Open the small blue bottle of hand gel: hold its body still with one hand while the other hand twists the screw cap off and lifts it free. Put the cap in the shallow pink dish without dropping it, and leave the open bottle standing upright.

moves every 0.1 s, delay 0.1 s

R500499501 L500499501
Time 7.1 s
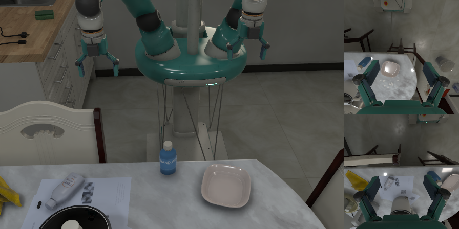C537 R446641484500600500600500506096e450573555 L565633497500600500600500506096e590567564

R503500499500502500500 L498502499501499501500
R507501496500504500500 L495506495502497503500
R513504491499508500500 L490513490503495505500
R520508487499513500500 L485519485505492507500
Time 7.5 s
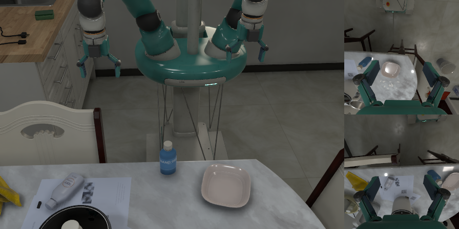C537 R449642482500600500600500499096e451574553 L563636494496600503599504510096e589569560

R528511483499518500500 L479527479507488510500
R534514479499523499464 L475535474509485513500
R541517475499529499500 L470540470510483516500
R545520472499534499500 L467543467512480519500
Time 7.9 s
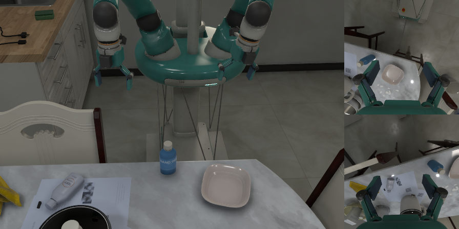C537 R463648473500600499594499466081e458579544 L552651484476596513593518532096e585581544

R546521471499538499500 L466545466513478521500
R545522472499540499500 L465546466514476522500
R542521474498541498500 L465544468514475523500
R538520477498542498500 L466541469515474524500
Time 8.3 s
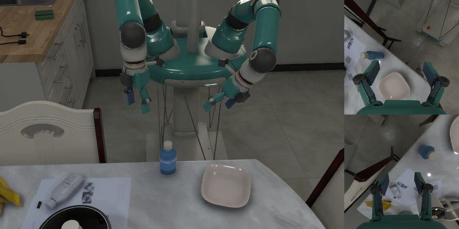C537 R484659459500600497554497416060e469589532 L535673468439577518563534570096e583606528

R534518480499542498500 L469538472515473524500
R530518482499542498500 L471535474515473524500
R525516485499541498500 L473531476515473524500
R519515488499541498500 L476527479515474524500
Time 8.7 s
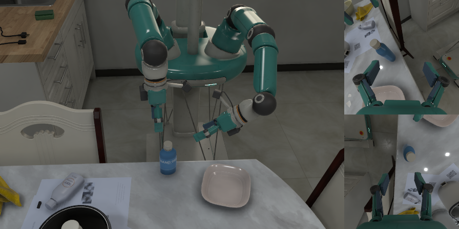C537 R495667452500600496502496400060e479601524 L524686458415552506525530592096e582630521

R515513491499539498500 L480523483515475523500
R511511494499536498500 L483518487514476522500
R506509497499531498500 L487514491512478519500
R503506499500525499500 L490510494510482515500
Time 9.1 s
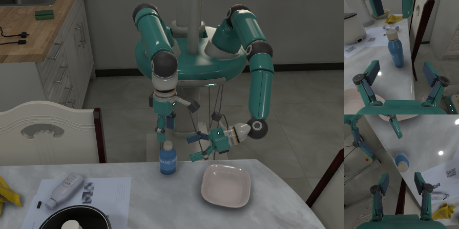C537 R500673449501600495447496415060e483607521 L516696452404522480482509598096e583641521

R501504500500518499500 L494505496507487511500
R501502500500512499500 L496503498505491508500
R500500501500507499500 L498501499503495504500
hold
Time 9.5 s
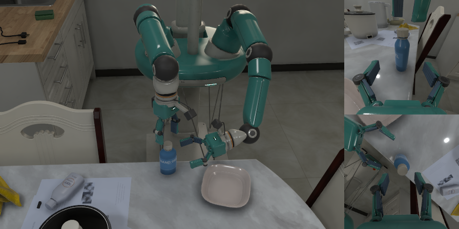C537 R501674448501600495435497424060e484609521 L515698451405514471471500596096e583643521

hold
hold
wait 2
R500498501 L500497502
R500497501
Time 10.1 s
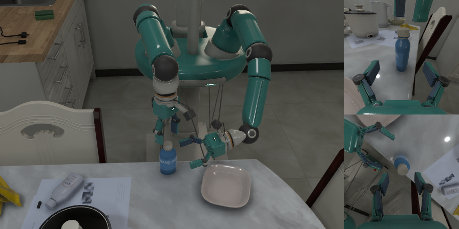C537 R501674448501600495434497425060e483609521 L515698451405514471470500595096e583642521

hold
L499498501
hold
L500498501
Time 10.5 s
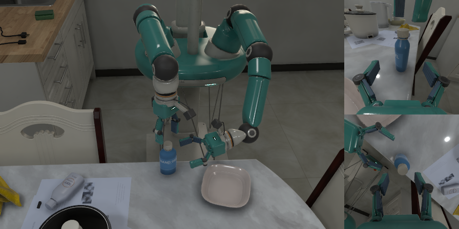C537 R501674448501600495434497424060e483608521 L515697451405514471470500596096e583642521

L501496501
R500498502 L501493500500501499500
L501491499501503496500
R500497501 L501489499502504494500
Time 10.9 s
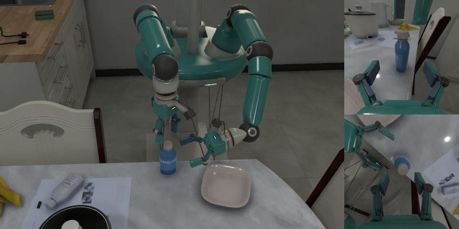C537 R501674449501600495435497424060e483608521 L515695451405517473472500596096e583640521

R500497501 L500491499502504494500
L499495500501503495500
R500498501 L499498500500502497500
hold
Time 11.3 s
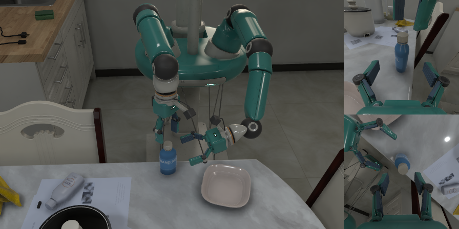C537 R501673449501600495435497424060e483608521 L515694450406524477477500597096e582638521

R500498501 L500499501
hold
hold
L500499501
L501501502500499502500
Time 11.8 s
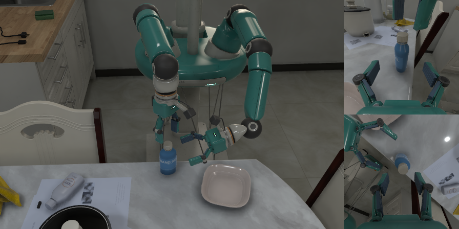C537 R501673449501600495435497424060e483608521 L515694450406524477477500597096e582638521

L501503504499497504500
L500505504498496506500
L500505503498496506500
L499504502499497505500
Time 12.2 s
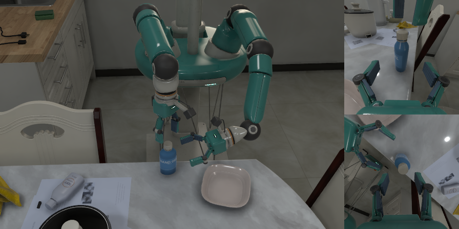C537 R501673449501600495434497424060e483608521 L515696451405517472472500596096e583640521

L499501501499498503500
hold
hold
L501495500500501499500
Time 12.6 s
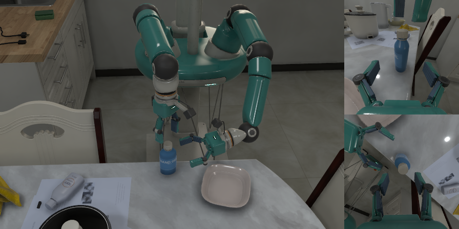C537 R501673449501600495434497424060e483608521 L515697451405514471470500595096e583641521

R500498501 L501492499501502497500
L500489498501503495500
L500490498502504494500
L500494499502504494500
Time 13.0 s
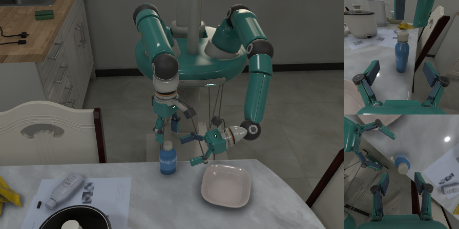C537 R501673449501600495434497424060e483608521 L515694450405520475474500597096e583638521

R500498500 L499497499501503496500
hold
L500499501
hold
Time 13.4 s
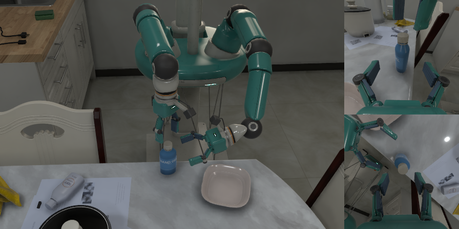C537 R501673449501600495434497425060e483608521 L515693450406524478477500597096e582638521

hold
L500500502500499501500
L500502503499498502500
L500504504498497504500
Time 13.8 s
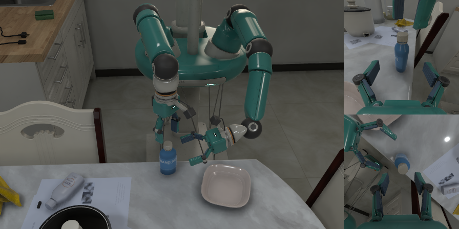C537 R501673449501600495434497424060e483608521 L515694451405522476475500597096e583638521

R500499502 L500506504498496506500
L500505502499496506500
L499502501499497504500
hold
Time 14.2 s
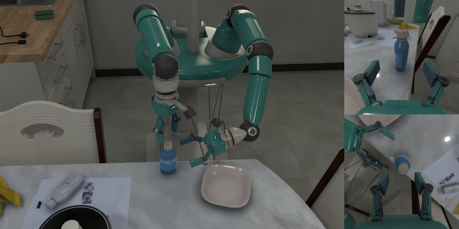C537 R501673449501600495435497424060e483607521 L515697451406515471470500596096e583641521

hold
hold
R500499500499499500484 L496499499500500501500
L490500497500500501469
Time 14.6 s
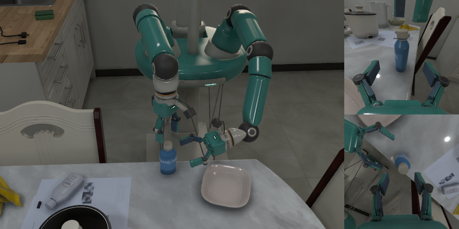C537 R501673449501600495435497424060e483607522 L515697451405514470470500595096e583641521

R500498501500500500500 L481501495
L475502493
L474502493
L476501494
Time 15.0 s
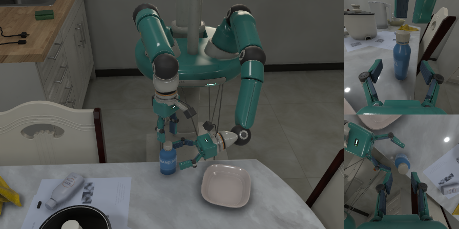C537 R501673449501600495435497424044e483607522 L505698448405514471471500596073e575647521

L483500495
L489500497
hold
hold
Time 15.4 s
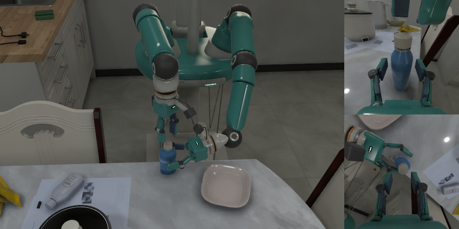C537 R501673449501600495435497424044e483607522 L500699446405514471470500596065e570651522

hold
L500498501500500500460
L500498501500500500460
L500499501500500500460
hold
L500498500500500500460
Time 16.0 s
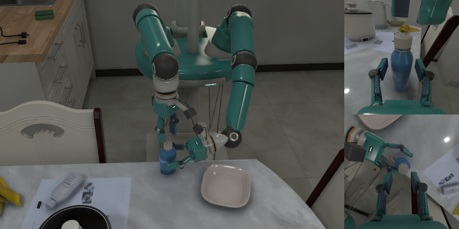C537 R501673449501600495435497424044e483607522 L500699446405514471470499595055e571651522

L500498500500500500460
L500498501499500500490
L500498501499500500490
L500498501500500500490
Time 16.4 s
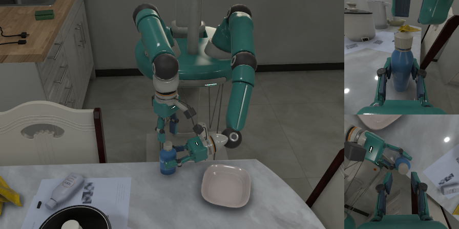C537 R501673449501600495435497424044e483607522 L500699446405514470470500595040e571652522

L499498502499500499500
L499498503497500499500
L500498503496500500500
L500497502497500500500
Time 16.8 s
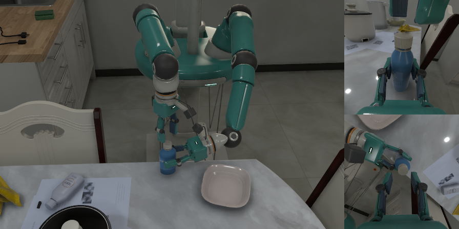C537 R501673449501600495435497424044e483607522 L500699447406514470470503595040e571650522

hold
L500498501
L500498501499500500500
hold
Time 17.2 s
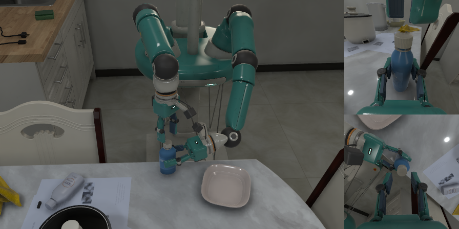C537 R501673449501600495435497424044e483607522 L500699447406513470470505595040e571650522

hold
R500501501
R500504500
R500508500
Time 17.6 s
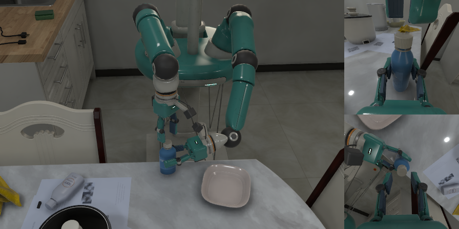C537 R501674449501600495435497424044e483608521 L500699447406513470470505595040e571650522

R500511500
R500513500
R500512500
R500508501
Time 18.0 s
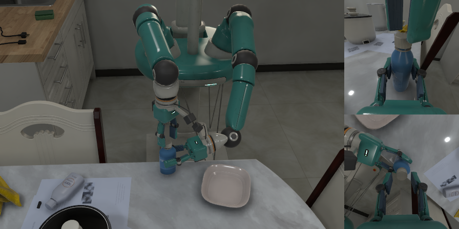C537 R501679448501600495435497424044e483610520 L500699447406513470470505595040e571650522

R500504501500500500460
R500500500500500500460
R500499501500500500460
R500498501500500500461
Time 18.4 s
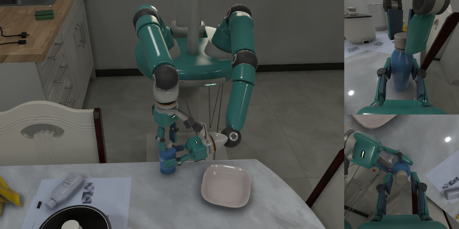C537 R501681448501600495435497424033e483611520 L500699447406513470470505595040e571650522

R500498501
hold
R500498501499499500500
R500498501499492501500
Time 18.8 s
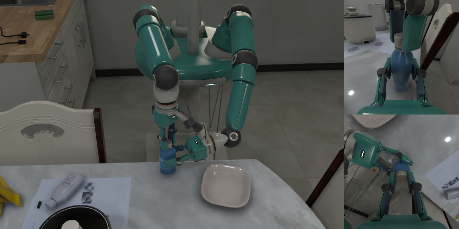C537 R501682448501600495435497424026e483611520 L500699447406513470470505595040e571650522

R500498501500483501500
R501498501500471502500
R500498501500461502500
R500498501499452502500
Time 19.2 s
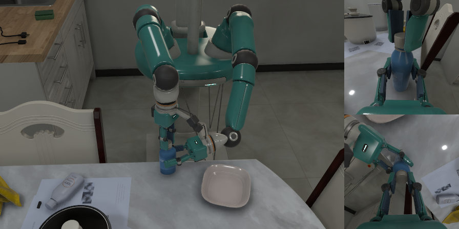C537 R501682448500600495461496408026e483611520 L500699447406513469469505595040e571650522

R500498501499447502500
R500498501499445503500
R501498501500444503500
R500497501500444503500
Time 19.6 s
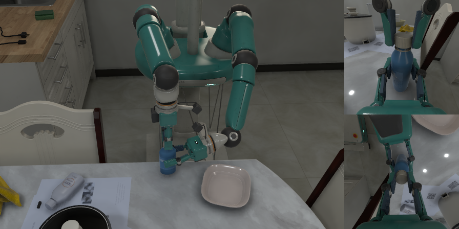C537 R501681448500600495537495407026e483611520 L500699447406513470470505595040e571650522

R500498501500444502500
R500498501500444502500
R500498501500445502500
R500498501500445502500
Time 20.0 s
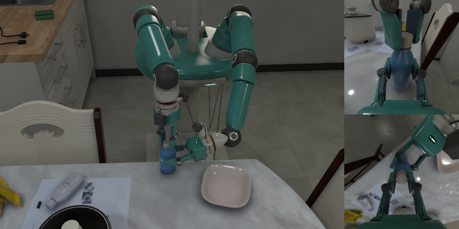C537 R501681448500600495594498465026e483611520 L500699447406513470470505595040e571650522

R500498502500444503500
R500497502500444503500
R500497502500444502500
R500498501500444502500
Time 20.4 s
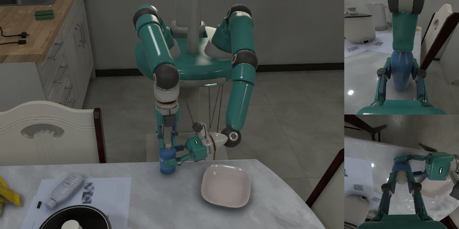C537 R501681448500600494590502545026e483610520 L500698447406513470470504595040e571650522

R500498501500444503500
R500498502500445503500
R500498502500445503500
R500498501500444503500
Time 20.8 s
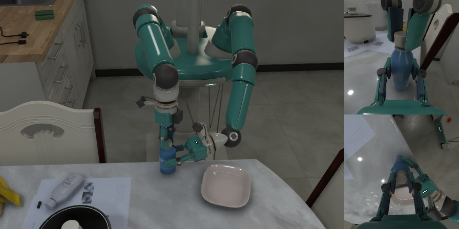C537 R501681448501600494528505596026e483610521 L500699447406513470470504595040e571650522

R500497501500444503500
R500498501500444503500
R500498502500444504500
R500498502500444504500
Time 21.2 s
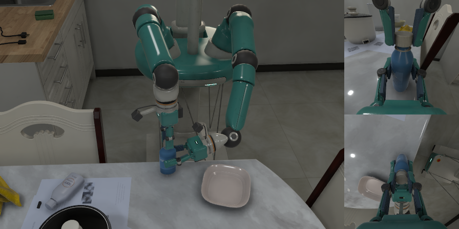C537 R501681448501600495448505586026e483610520 L500699447406513470470504595040e571650522

R500497501500445503500
R500498501500449503500
R500498501499456502500
R500495501499474501500
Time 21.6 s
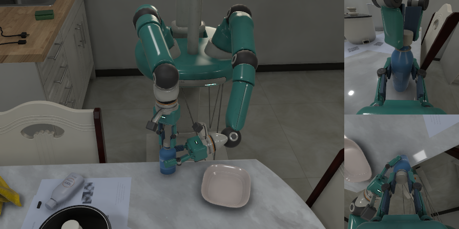C537 R501681448501600495403502525026e483610520 L500699447406513470470505595040e571650522

R500490501500491500500
R500489501
R500491501
hold
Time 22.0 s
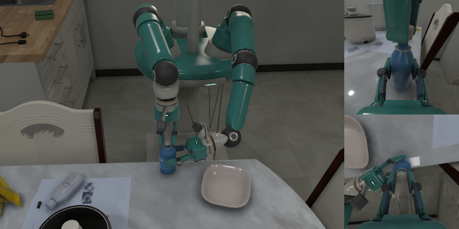C537 R501678449501600495400502510026e483609521 L500699447406513470470505595040e571650522

R500497501
hold
hold
R500496501 L500498500502500500500
R500494501 L500499499504500500500
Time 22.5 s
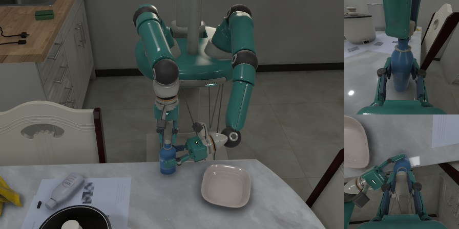C537 R501677449501600495401502510026e483609521 L500699447406513470470505595040e571650522

R500493501 L500499499503500500500
R500494501 L500498500502500501500
R500494501
R500494501 L500499501501500500540
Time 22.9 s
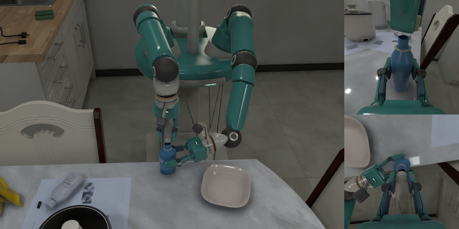C537 R501675449501600495401502510026e483608521 L500699446405514471470500595040e571651522

R500494501 L501498500500500500540
R500494501 L500498500500500500540
R500494501 L500498501500500500540
R501494501 L500499502500500500540
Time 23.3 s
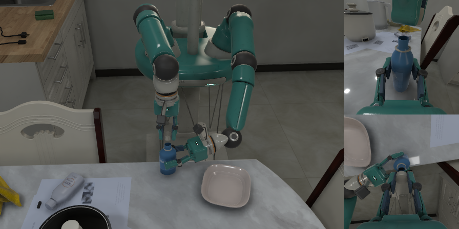C537 R501673449501600495401502510026e484608521 L500699446405514471470500595054e570651522

R505496499499499500500 L500499501500500500536
R512498496498499500500 L501498501
R524500492495497499500 L505498503
R535501488491495498500 L512497505
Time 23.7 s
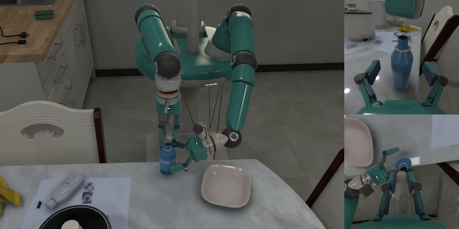C537 R505672447501600493400502509026e487610521 L500699447405514471470500595096e571650522

R545505484486492497500 L521495511500499500500
R552510482481490495500 L529493517500498500500
R553515482480489494500 L532491526500497500500
R550518482481490494500 L532491535500495500500
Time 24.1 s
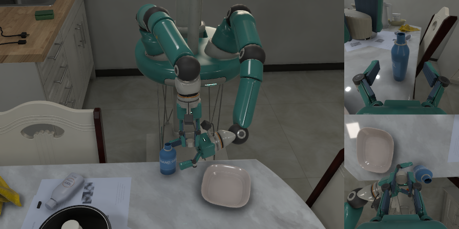C537 R524676440508596473400507495026e494609522 L510697452406514468468500595096e582638521

R543524485484492495500 L526492543500493500500
R535530488488494497500 L519493548500492500500
R527532491492496498500 L512493550500491500500
R518532494496498498500 L505494549500491500500
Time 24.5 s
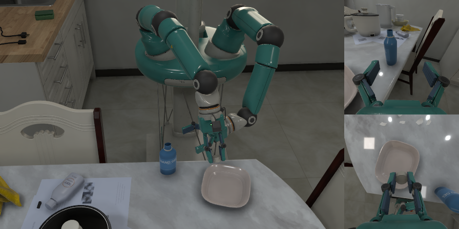C537 R542688434517588455402510482026e501618521 L520694470411514457457499590096e593622524

R510528496 L501495542500492500500
R503520498 L499496530500494500500
R501511500 L498498518499496500500
hold
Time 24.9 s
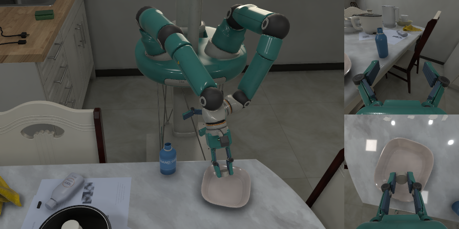C537 R546699432519587454402511481026e504626520 L521693485416514448447500585096e594617526

R500500501 L499499502500500500500
hold
L500498501
R500500501
